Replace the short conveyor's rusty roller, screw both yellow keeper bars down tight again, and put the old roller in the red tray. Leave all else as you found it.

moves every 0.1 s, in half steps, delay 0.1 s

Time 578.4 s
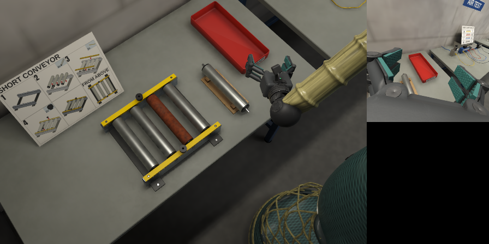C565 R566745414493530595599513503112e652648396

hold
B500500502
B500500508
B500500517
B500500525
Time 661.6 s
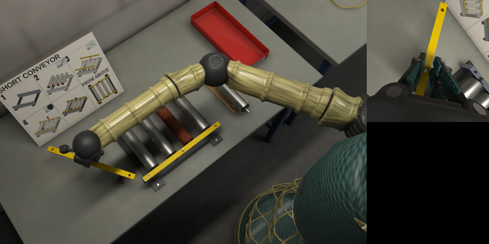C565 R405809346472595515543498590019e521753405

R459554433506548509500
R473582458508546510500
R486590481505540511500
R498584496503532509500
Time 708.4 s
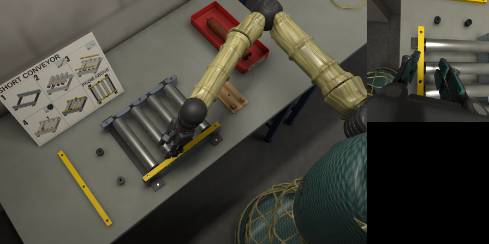C565 R479805359463591484466503594046e566753466

R401494471499536502500
R398492469499536502500e421498431
R401498468497538501500
R399498470497538501500
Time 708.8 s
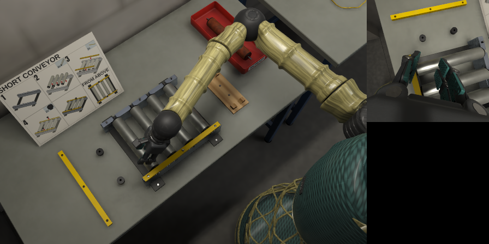C565 R457803352461592493494505600046e549752451

R400500473500536500500
R399500470500536500500
R399502470503538499500e432500408
R401504471503538499500
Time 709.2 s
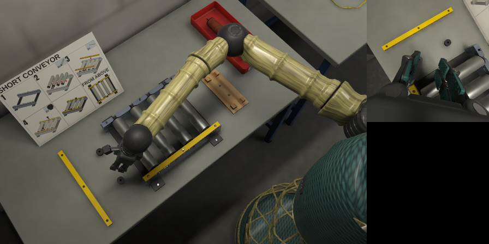C565 R435803346462592503522506597046e534751432

R401506471503538499500
R401510471503538499500
R401514471506540499500
R409532474506544502500
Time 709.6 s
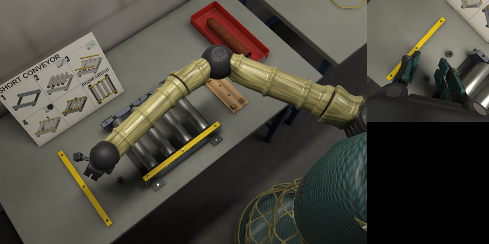C565 R413805339467593515549503587046e521750406

R419548476508546503500
R447556485508540506500
R471558492508530506500
R488546499505520506500
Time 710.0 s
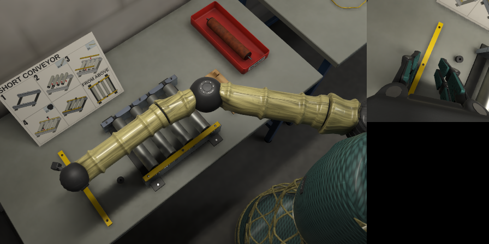C565 R399815335473592529573500568046e515756382

R497530501502512504500
R501516503
hold
hold
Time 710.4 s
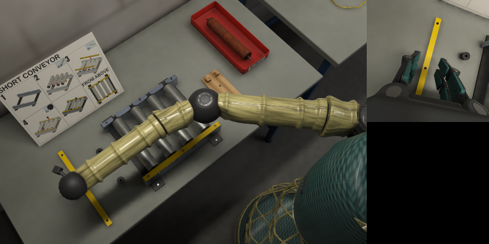C565 R398821335474591533578500562046e515758380

hold
hold
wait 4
R502510501500500500490
R502522501
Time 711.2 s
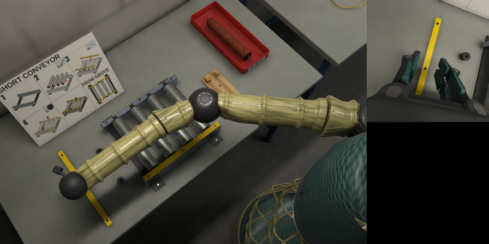C565 R398822335474591533578500562045e515758380

R499540502
R499552502
R500548500
R500536500
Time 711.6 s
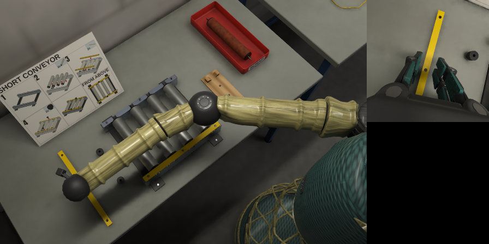C565 R398832335474591533578500562036e515763379

R500524500
R500520500
hold
hold
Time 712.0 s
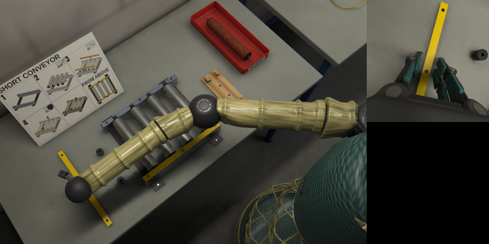C565 R398836336474591533578500562036e515766379

R501498498502500501464
hold
hold
hold
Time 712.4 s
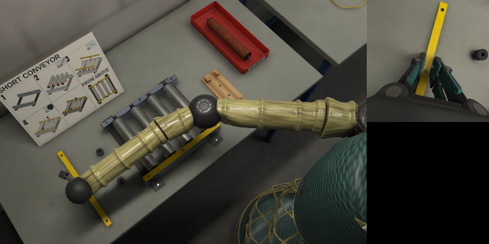C565 R398836335473590533578500562019e515765378

hold
R502492501
R502480501
R500464500
R500456500
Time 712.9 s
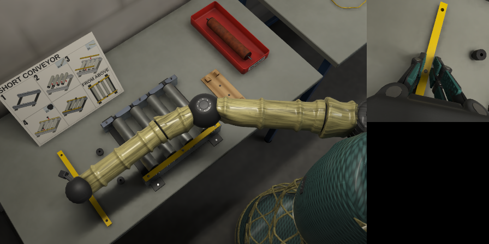C565 R398833335473590533578500562019e515763379

R500460500
R500470500
hold
R501494498
